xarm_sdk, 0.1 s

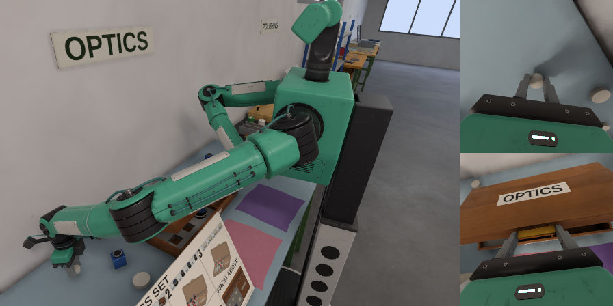R 351 63 154, 64 -10 -76, -16 -99 0, 80. L 675 469 34, 0 -1 -100, 43 -90 1, 29. Base. Camera 46 898 829, 25 -84 -48, -95 -32 6
right.set_servo_cartesian([350.7, 62.6, 154.2, -179.8, -40.5, -9.0])
right.set_gripper_position(617)
left.set_servo_cartesian([675.4, 469.5, 33.8, 179.3, 0.4, 25.2])
left.set_gripper_position(225)
base.move(0.0, 0.0, 0.0)

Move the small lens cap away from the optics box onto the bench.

right.set_servo_cartesian([349.5, 62.4, 155.8, -179.7, -40.2, -9.1])
right.set_gripper_position(539)
left.set_servo_cartesian([675.7, 475.5, 18.0, 179.4, 0.2, 25.2])
left.set_gripper_position(0)
base.move(0.0, -0.1, 0.0)
